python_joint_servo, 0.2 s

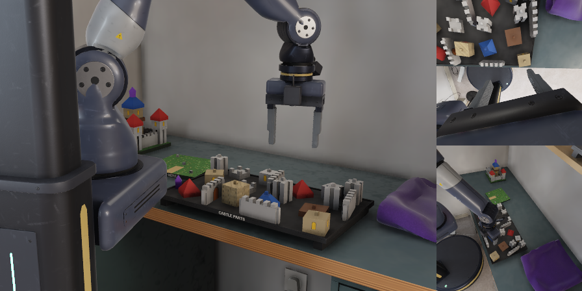R joints 65 29 102 0 49 -60, 224 -349 947, 0 0 -100, -7 -100 0, 77. Torso joints 527. Base. Camera -829 -439 1202, 94 22 -25, 23 -97 1
arm.servo_j([1.128, 0.511, 1.777, -0.004, 0.854, -1.051])
arm.gripper.move(0.077)
torso.move(0.527)
base.move(0.000, 0.000, 0.000)

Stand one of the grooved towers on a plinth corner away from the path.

arm.servo_j([1.002, 0.509, 1.808, 0.005, 0.823, -0.884])
arm.gripper.move(0.046)
